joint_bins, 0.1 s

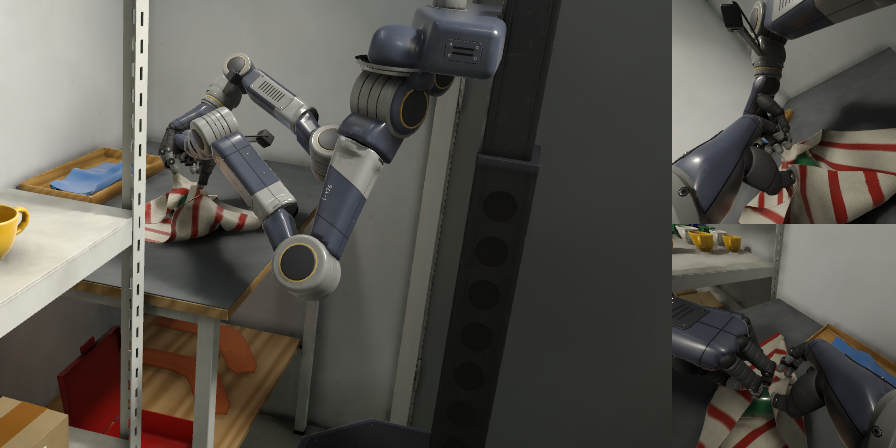R joints -56 60 69 91 -14 -98 -33, 513 27 108, -20 40 -90, 88 47 1, 30, tips 15 24 125, 23 70 126, 7 70 126, -10 41 66, -21 39 59. L joints 58 35 -70 112 64 -62 -26, 469 62 107, 24 -35 -91, -51 75 -43, 27, tips 15 -26 124, 24 -66 125, 6 -68 124, -10 -40 65, -22 -39 58. Torso joints 517. Base. Camera -117 1441 569, 20 -92 -34, -96 -25 10

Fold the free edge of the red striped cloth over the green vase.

136 131 121 123 124 131 126 81 128 128 128 128 128 128 128 128 128 128 128 128 128 128 128 111 137 128 140 107 111 165 83 128 132 128 128 124 128 128 125 128 128 128 130 129 128 129 128 128 128 128
